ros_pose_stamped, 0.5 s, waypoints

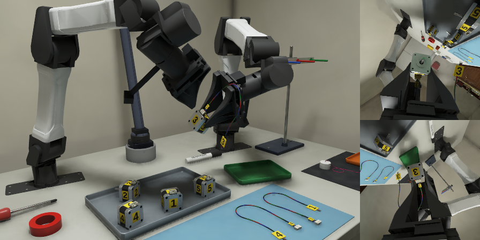R 304 19 236, -18 77 -61, -90 12 43, 21. L 294 70 185, -20 -93 -32, 92 -6 -40, 42. Camera 939 -328 366, -87 44 -23, 45 89 -1
right_pose: {position: {x: 0.3044, y: 0.0190, z: 0.2355}, orientation: {x: -0.521, y: 0.730, z: 0.411, w: 0.167}}
right_gripper: {position: 0.0215}
left_pose: {position: {x: 0.2939, y: 0.0698, z: 0.1852}, orientation: {x: 0.508, y: 0.635, z: -0.520, w: 0.261}}
left_gripper: {position: 0.0416}

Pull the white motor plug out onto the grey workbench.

right_pose: {position: {x: 0.3082, y: 0.0259, z: 0.2293}, orientation: {x: -0.515, y: 0.725, z: 0.420, w: 0.182}}
left_pose: {position: {x: 0.2940, y: 0.0698, z: 0.1853}, orientation: {x: 0.508, y: 0.635, z: -0.520, w: 0.261}}
left_gripper: {position: 0.0316}
